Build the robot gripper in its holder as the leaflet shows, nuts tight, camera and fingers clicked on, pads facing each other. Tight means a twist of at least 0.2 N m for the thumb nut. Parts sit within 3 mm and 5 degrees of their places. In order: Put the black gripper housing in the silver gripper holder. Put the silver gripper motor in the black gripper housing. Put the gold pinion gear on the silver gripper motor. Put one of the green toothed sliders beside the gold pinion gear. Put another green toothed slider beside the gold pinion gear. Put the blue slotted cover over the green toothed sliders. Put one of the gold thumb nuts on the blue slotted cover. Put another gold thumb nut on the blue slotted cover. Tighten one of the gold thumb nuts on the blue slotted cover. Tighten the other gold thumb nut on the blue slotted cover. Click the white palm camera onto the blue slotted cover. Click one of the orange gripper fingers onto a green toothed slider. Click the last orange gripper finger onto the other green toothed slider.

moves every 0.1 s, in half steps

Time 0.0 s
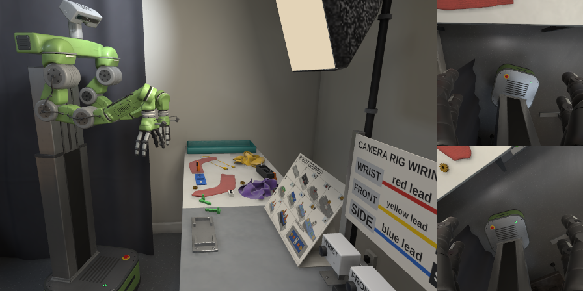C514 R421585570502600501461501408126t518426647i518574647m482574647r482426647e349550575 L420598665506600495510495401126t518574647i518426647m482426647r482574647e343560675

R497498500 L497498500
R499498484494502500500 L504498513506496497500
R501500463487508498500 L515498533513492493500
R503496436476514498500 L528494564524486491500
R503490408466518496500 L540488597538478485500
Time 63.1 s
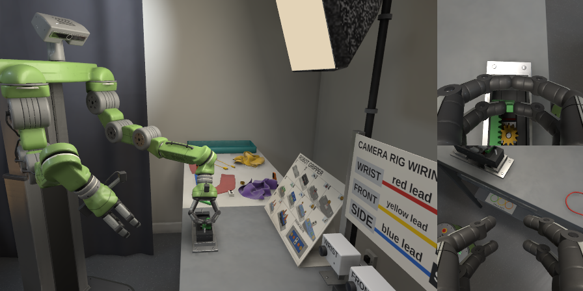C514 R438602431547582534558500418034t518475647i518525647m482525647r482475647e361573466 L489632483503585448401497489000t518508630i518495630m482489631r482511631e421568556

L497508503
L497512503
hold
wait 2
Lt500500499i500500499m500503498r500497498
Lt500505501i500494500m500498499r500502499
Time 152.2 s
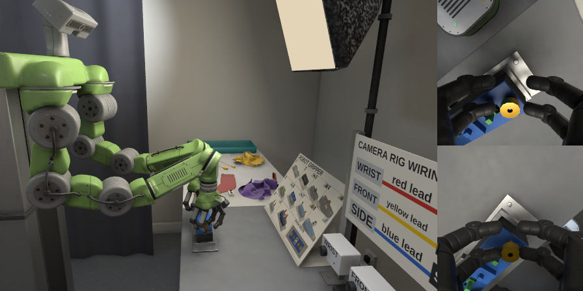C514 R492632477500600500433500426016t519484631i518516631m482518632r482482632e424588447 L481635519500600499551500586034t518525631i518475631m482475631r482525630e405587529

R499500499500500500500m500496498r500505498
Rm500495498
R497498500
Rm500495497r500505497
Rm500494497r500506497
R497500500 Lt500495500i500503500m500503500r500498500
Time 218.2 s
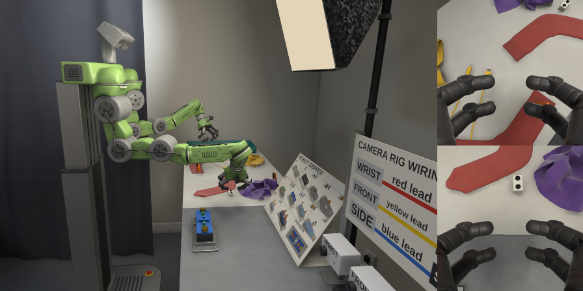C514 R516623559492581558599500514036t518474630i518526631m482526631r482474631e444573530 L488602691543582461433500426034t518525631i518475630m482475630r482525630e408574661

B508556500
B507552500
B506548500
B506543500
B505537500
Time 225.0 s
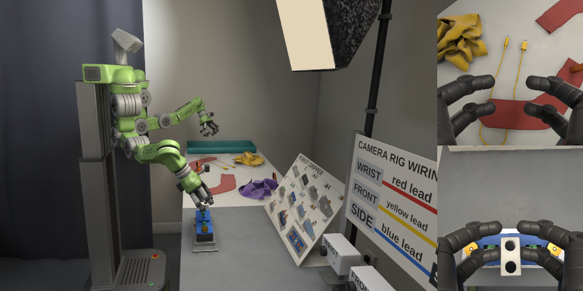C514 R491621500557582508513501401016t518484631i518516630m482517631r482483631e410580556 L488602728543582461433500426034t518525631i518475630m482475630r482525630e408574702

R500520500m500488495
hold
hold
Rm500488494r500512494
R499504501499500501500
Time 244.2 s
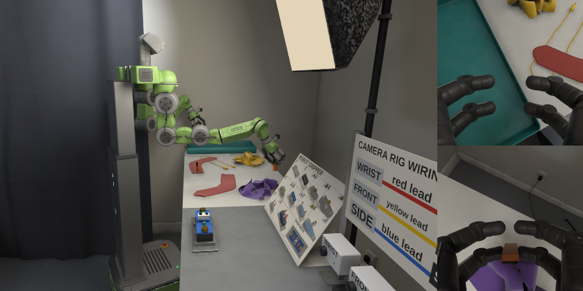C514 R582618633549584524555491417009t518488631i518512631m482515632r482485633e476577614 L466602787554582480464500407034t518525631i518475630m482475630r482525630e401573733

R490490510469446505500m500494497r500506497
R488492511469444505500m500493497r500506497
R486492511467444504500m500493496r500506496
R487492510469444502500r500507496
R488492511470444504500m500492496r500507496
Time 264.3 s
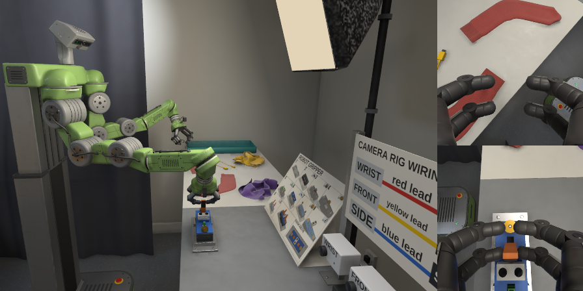C514 R486620512493582557599500512009t518488631i518512630m482515632r482485632e416569499 L449602669542582461432500427034t518525631i518475630m482475630r482525630e369573643

Rr500506498
Rm500494497r500506497
hold
R497498503r500507496
R497500506m500493496
R497502506
R497502506m500492496r500508496
R497502503m500492496r500508496
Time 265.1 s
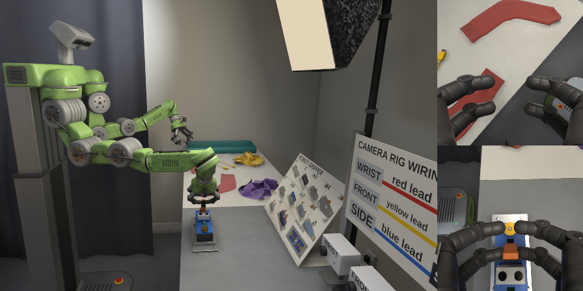C514 R486620513494582557599500512009t518488631i518512630m482515632r482486632e416569500 L449602669542582461432500427034t518525631i518475630m482475630r482525630e369573643

Rt500497500i500503500m500495496r500505496
Rt500491500i500509500m500501496r500498496
Rt500487501i500512500m500507496r500493496
Rt500490501m500508497r500492497
R497498500500498500500m500508500r500492500
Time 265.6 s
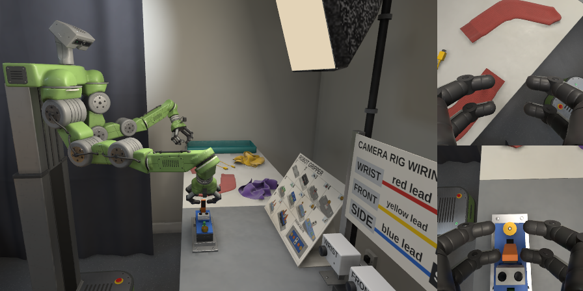C514 R486620513493582557599500512032t518475632i518524631m482521628r482479627e416569500 L449602669542582461432500427034t518525631i518475630m482475630r482525630e369573643

Rt500499499m500505502r500495502
Rm500503503r500497503
hold
hold
R497474500 L501502501500490503500t500498500i500502500m500502500r500498500
R496448498500502500500 L508508503500478506500t500498499i500503499m500503499r500497499
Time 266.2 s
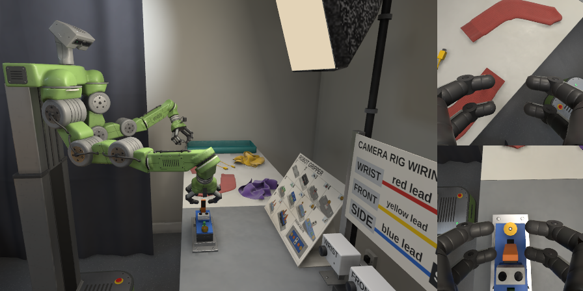C514 R486619513493582557599500513034t518475630i518525631m482525631r482475630e416568500 L450602670543582462434500425033t518525631i518475630m482475630r482525630e368574643

R489436491500512500500 L513512505498468510500t500498500i500502500m500502500r500499500
R481440483500522500500e469486497 L517518506498460513500t500498499i500503499m500503499r500497499
R472454471500536500500 L522520509500450514500t500496499i500507498m500507498r500493498
R467474463500546500500 L527522510498442516500t500501500i500501500m500501500r500499500
R463482458501550501500 L528524509498438516500i500498501m500498501r500502501
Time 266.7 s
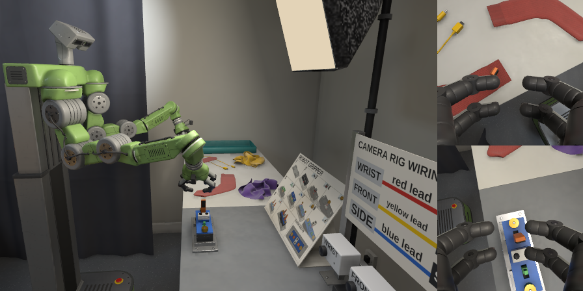C514 R482606508506582557600499491034t518475630i518525631m482525631r482475630e404566499 L455607672544586476465493407024t518521629i518481629m482480629r482520629e370576640

R464484460501550501500 L531528509501436513500t500502501r500504502
R468486467501544501500 L532530511504436507500
R474490473501536501500 L534530512508436500500
R481492480500528500500 L535532513513436493500
R486494486500518500500 L535532511516440488500
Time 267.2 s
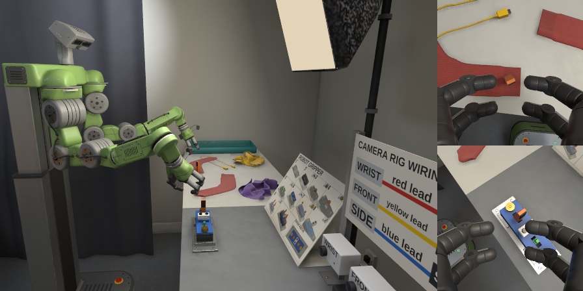C514 R474602498529582549586499450034t518475630i518525631m482525631r482475630e389571501 L465616676544589508529495404030t518523630i518477630m482477630r482523630e372580635

R490496493500508500500 L530528508514448486500
L524524508513458488500
L517518506511468492500
L513512505509476495500
hold
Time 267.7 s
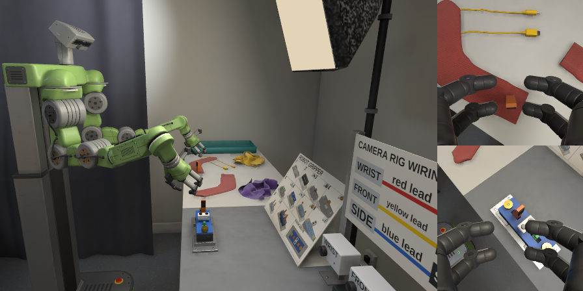C514 R473602497531582548585499447034t518475630i518525631m482525631r482475630e388571501 L471622679544583534561500421030t518523630i518477630m482477630r482523630e373584630

L500502500501496499500
hold
hold
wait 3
R499500501
hold
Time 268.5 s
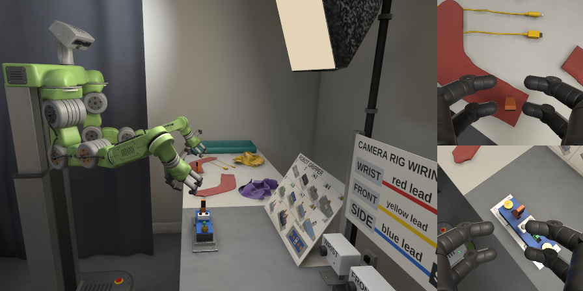C514 R473602497531582548585499447034t518475630i518525631m482525631r482475630e388571501 L472622679543583535562500422030t518523630i518477630m482477630r482523630e374584630

hold
hold
L497526500e497500497
L499552499501498499500
L499564499501496499500
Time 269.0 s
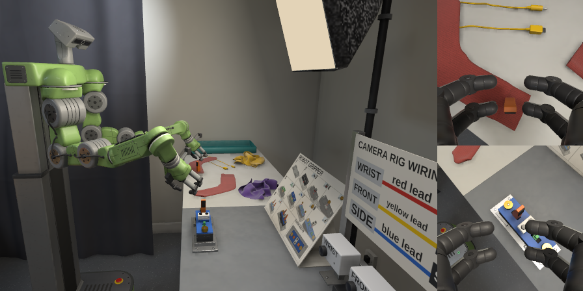C514 R474602497531582548585499447034t518475630i518525631m482525631r482475630e388571501 L472628679543583535563500422030t518523630i518477630m482477630r482523630e373585629

L497560500500496500500
L497544500
L497526500t500495500i500502500m500502500r500497500
L497512500500500497500t500493500i500508500m500508500r500492500
Li500510500m500510500r500490500
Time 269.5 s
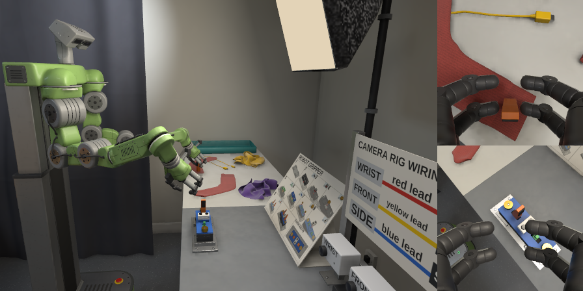C514 R474602497531582548585499447034t518475630i518525631m482525631r482475630e388571501 L472638679543583536564500423020t518518631i518481630m482481630r482519631e372589629

Li500505500m500505500r500495500
Li500504500m500505500r500495500
Lt500499500i500502500m500499500r500501500
Lt500498500m500500499
Lt500501500m500503499r500497499
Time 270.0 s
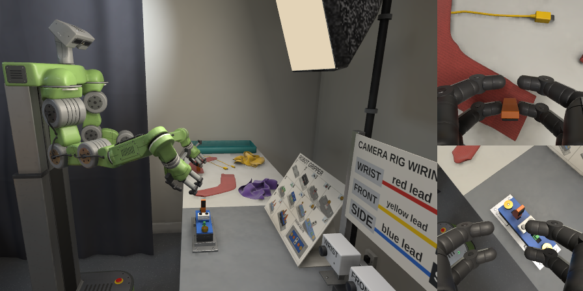C514 R474602497531582548585499447034t518475630i518525631m482525631r482475630e388571501 L472638679543583536564500423012t518515631i518487630m482484631r482517631e372589629

Lt500498498i500505497m500508496r500491496
Lt500494496i500510494m500513494r500486493
Lt500492495i500513492m500515491r500484491
Lt500495497i500508495m500514492r500486492
Lt500499499i500502499m500513493r500487493
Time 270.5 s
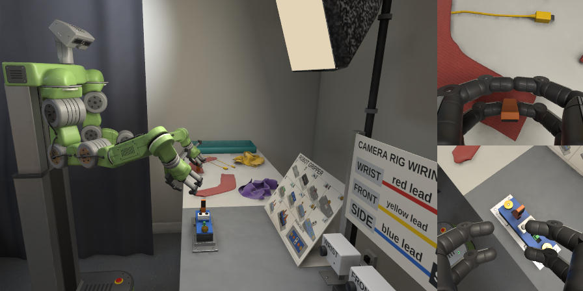C514 R473602497531582548585499447034t518475630i518525631m482525631r482475630e388571501 L472638679543583536564500423000t518509626i518496625m482485630r482514630e372589629

L499494499t500503502i500496503m500507497r500493497
L499472499t500503504i500491506m500502501r500498500
L499444499
L499416496499504501500m500503500r500497500
L502404487500508503500m500504499
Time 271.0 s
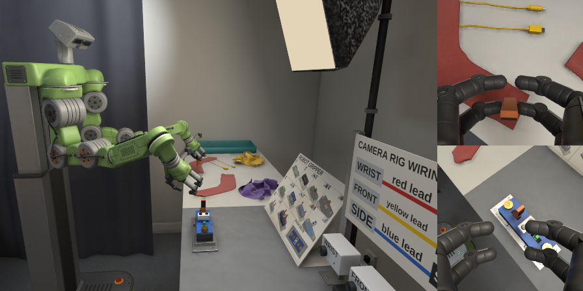C514 R473602497531582548585499447034t518475630i518525631m482525631r482475630e388571501 L472625678544583535563500422009t518513630i518488630m482485632r482515632e373585629

L508408470498520504500m500505498r500496498
L514422454496534507500m500505498r500495498
Re503498500 L520444437494546508500m500506498e523484503
L523464423496556510500m500506497r500494497e527490502
L526474417494560511500m500507497
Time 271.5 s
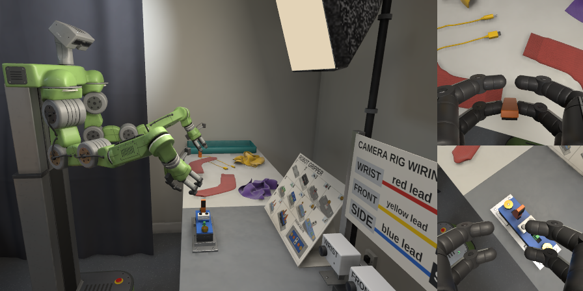C514 R474602497531582548585499447034t518475630i518525631m482525631r482475630e388571501 L477609662548587515529501404009t518513631i518488631m482485632r482515632e377579629

R499498501500502500500 L526474414493562510500r500493497
L524474413494564508500
R497498500500500500500 L526474414494564506500m500507496r500492497
L526474414493564501500m500508496
L524474418494564497500r500492496
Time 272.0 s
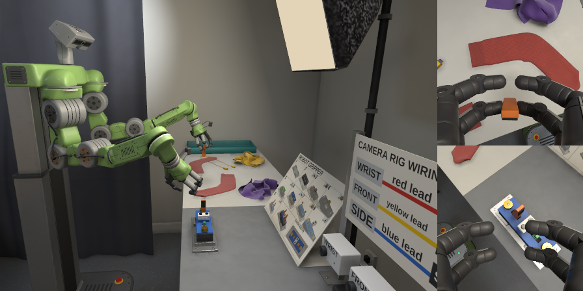C514 R474602497531582548584500446034t518475630i518525631m482525631r482475630e388571501 L484603640544589487477497403009t518513631i518488631m482485632r482515632e386571629

L524476418496564493500
L523476420495562491500m500509495r500491495
L523476423493560490500
L523478426493558490500r500491495
L520480437495550491500m500510495r500490495
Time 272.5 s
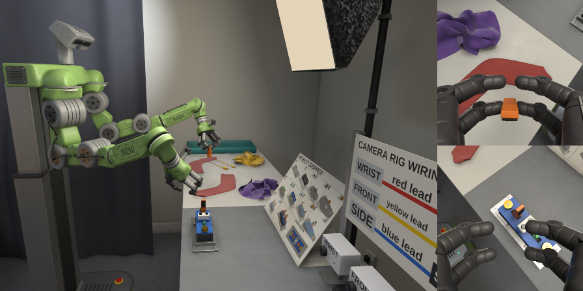C514 R474602497531582548584500446034t518475630i518525631m482525631r482475630e388571501 L491597618535585461428498431009t518513631i518488631m482486631r482515631e396565628

L517484448496542493500
L511488462497530494500
L505490473499520496500r500489495
L500492486497512497500m500511494
L499496496499504499500r500489494
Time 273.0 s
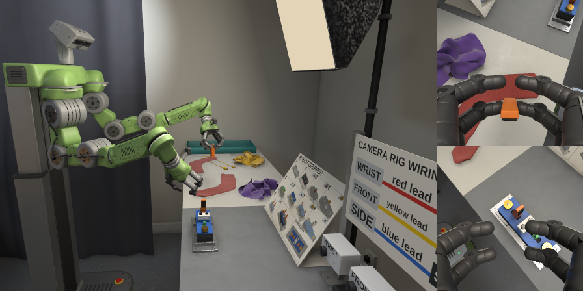C514 R474602497531582548584500446034t518475630i518525631m482525631r482475630e388571501 L494594608527583451412500452009t518513631i518488631m482486631r482514631e403560627

hold
Lm500512494r500488494
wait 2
Lr500487493 B500497497
Lm500513493 B499489489
B497477477
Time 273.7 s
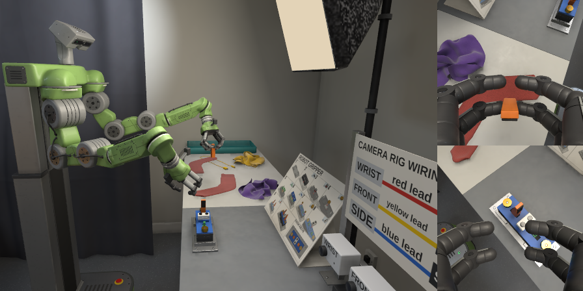C514 R473602494532582547584499445034t518475630i518525631m482525631r482475630e387571498 L495594605526583450412500453009t518513631i518488631m482486631r482514631e404560624

B495466465
Lr500486493 B493456455
R496502487 Lm500514493 B492449447
Lr500486492 B491445443
Lm500514492 B491444442
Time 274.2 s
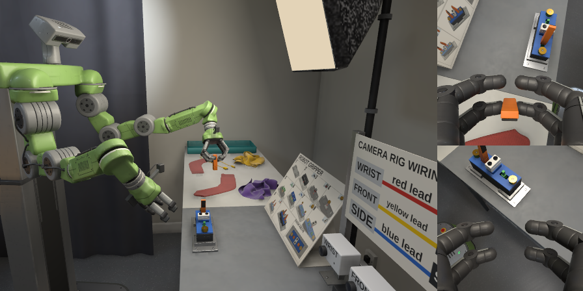C514 R459603450538582543574500433034t518475630i518525631m482525631r482475630e373570465 L498594556519583447406500467009t518513631i518488631m482486631r482514631e411560586

B491446444
L496498507m500515492r500485492 B492451448
B493457455
B495466464
B496477475
